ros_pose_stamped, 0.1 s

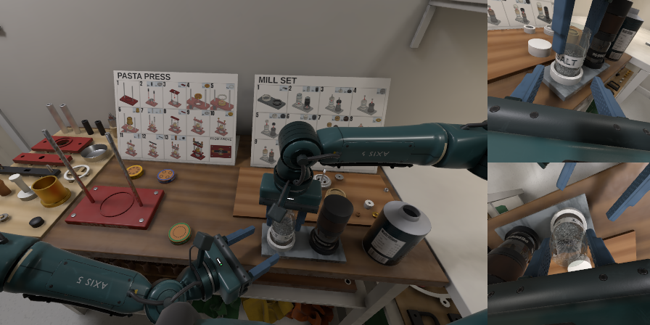R 364 -181 84, 0 0 -100, 46 89 0, 52. L 341 -121 55, 34 -92 -18, -94 -35 1, 72. Base. Camera 112 -22 494, 74 -20 -64, -26 -97 0
right_pose: {position: {x: 0.3639, y: -0.1812, z: 0.0839}, orientation: {x: -0.234, y: -0.972, z: 0.002, w: 0.001}}
right_gripper: {position: 0.0515}
left_pose: {position: {x: 0.3406, y: -0.1211, z: 0.0546}, orientation: {x: 0.632, y: -0.436, z: 0.525, w: 0.367}}
left_gripper: {position: 0.0718}
base: {forward: 0.0000, left: 0.0000, turn_left: 0.000}

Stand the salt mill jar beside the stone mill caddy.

right_pose: {position: {x: 0.3629, y: -0.1810, z: 0.0789}, orientation: {x: -0.234, y: -0.972, z: 0.002, w: 0.001}}
right_gripper: {position: 0.0417}
left_pose: {position: {x: 0.3405, y: -0.1211, z: 0.0546}, orientation: {x: 0.632, y: -0.436, z: 0.525, w: 0.368}}
